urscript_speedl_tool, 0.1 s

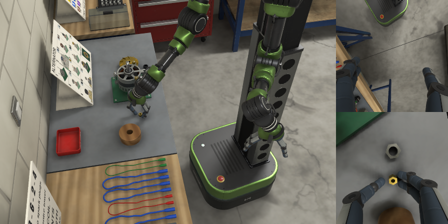R -180 1422 1212, 4 100 -1, 96 -5 -27, 26, tips 0 -23 145, 12 20 147, -12 20 147. L 340 1183 814, 0 100 0, 96 0 -28, 126, tips 0 75 145, 12 -74 147, -12 -74 147. Base. Camera 1439, -2 76 65, 100 3 0

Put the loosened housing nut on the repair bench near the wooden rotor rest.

speedl(in_tool([0.003, -0.007, -0.080, 0.01, 0.00, 0.08]), a=5) # right
rq_move(204) # right
set_thumb([0.000, 0.027, 0.005]) # right
set_index([0.000, 0.000, 0.000]) # right
set_middle([0.000, 0.000, 0.000]) # right
speedl(in_tool([0.000, 0.000, 0.000, 0.00, 0.00, 0.00]), a=5) # left
rq_move(0) # left
set_thumb([0.000, 0.000, 0.000]) # left
set_index([0.000, 0.000, 0.000]) # left
set_middle([0.000, 0.000, 0.000]) # left
set_base([0.000, 0.000, 0.00])
